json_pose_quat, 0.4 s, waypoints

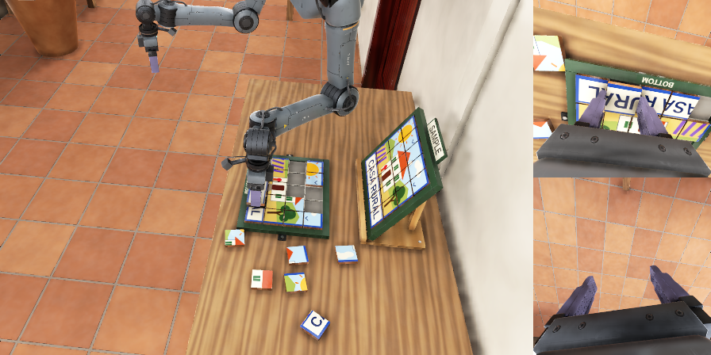R 540 -293 942, 0 0 -100, 0 100 0, 94. L 294 439 888, 0 0 -100, -33 -94 0, 54. Base. Camera 519 1326 1873, -19 -68 -71, -97 24 3
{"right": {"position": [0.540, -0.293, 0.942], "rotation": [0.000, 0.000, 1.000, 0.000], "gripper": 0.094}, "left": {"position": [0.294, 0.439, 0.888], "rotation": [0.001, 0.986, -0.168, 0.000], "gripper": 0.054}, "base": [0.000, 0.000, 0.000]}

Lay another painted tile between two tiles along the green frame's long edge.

{"left": {"position": [0.292, 0.439, 0.884], "rotation": [0.001, 0.986, -0.169, 0.000], "gripper": 0.044}}
